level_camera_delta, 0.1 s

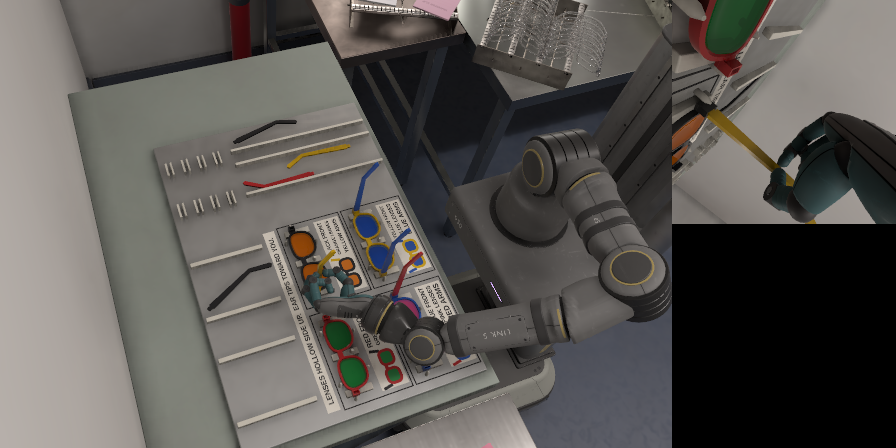R 54 975 507, -38 9 92, -92 -1 -38, 0, tips 15 30 90, 16 46 92, 5 38 52. Base. Camera 1088, 7 85 52, 100 -9 0

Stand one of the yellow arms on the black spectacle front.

R500500500500500500506t500494500i500506500m500500502 B500500500
